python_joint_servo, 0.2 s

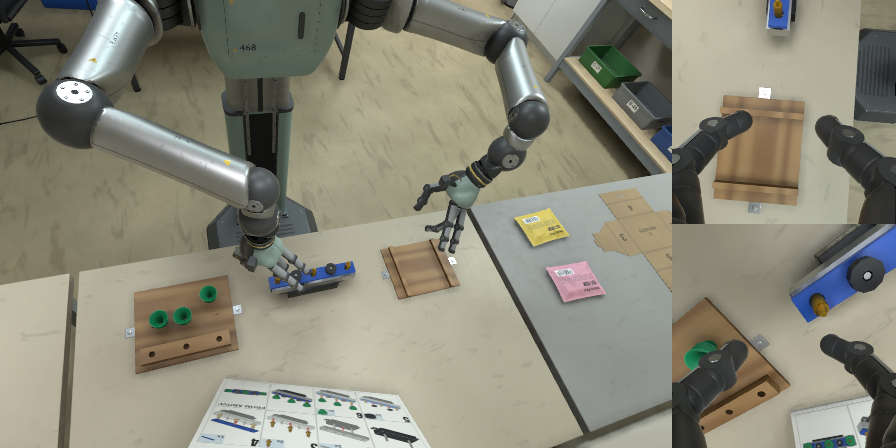R joints 92 23 -106 93 -73 1 102, 530 -95 140, 0 1 -100, 52 85 1, 52, tips 0 -36 145, 23 103 129, 0 34 147, -23 103 129. L joints 75 70 -74 98 -74 22 121, 512 313 232, 5 -53 -85, -100 -2 -5, 46, tips 0 32 145, 23 -103 129, 0 -31 147, -23 -102 129. Torso joints 860. Base. Camera 910 -149 972, -47 27 -84, 27 95 15
right.servo_j([1.606, 0.399, -1.858, 1.629, -1.281, 0.014, 1.775])
right.gripper.move(0.052)
right.move_thumb(0.000, -0.036, 0.145)
right.move_index(0.023, 0.103, 0.129)
right.move_middle(0.000, 0.034, 0.147)
right.move_ring(-0.023, 0.103, 0.129)
left.servo_j([1.303, 1.227, -1.285, 1.718, -1.293, 0.380, 2.107])
left.gripper.move(0.046)
left.move_thumb(0.000, 0.032, 0.145)
left.move_index(0.023, -0.103, 0.129)
left.move_middle(0.000, -0.031, 0.147)
left.move_ring(-0.023, -0.102, 0.129)
torso.move(0.860)
base.move(0.000, 0.000, 0.000)

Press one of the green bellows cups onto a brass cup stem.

right.servo_j([1.574, 0.433, -1.816, 1.631, -1.316, -0.010, 2.039])
right.gripper.move(0.053)
right.move_index(0.023, 0.102, 0.129)
right.move_ring(-0.023, 0.102, 0.129)
left.servo_j([1.297, 1.227, -1.287, 1.715, -1.286, 0.378, 2.103])
left.move_thumb(0.000, 0.033, 0.145)
left.move_index(0.023, -0.102, 0.129)
left.move_middle(0.000, -0.032, 0.147)
torso.move(0.864)
